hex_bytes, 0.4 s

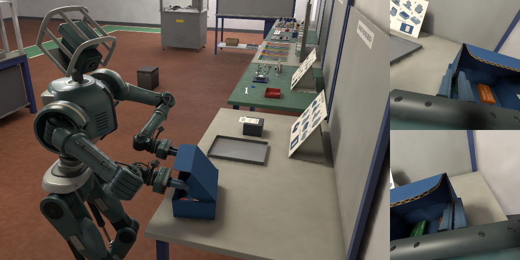R -22 762 1124, 97 19 -13, -15 4 -99, 2. L -34 751 1355, 97 22 -12, -11 -5 -99, 14. Base. Camera 903, 1 42 91, 100 -1 0

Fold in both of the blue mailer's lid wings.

75681C7D483895F7E0FFF8076FE7974BD71390ADF2800800800
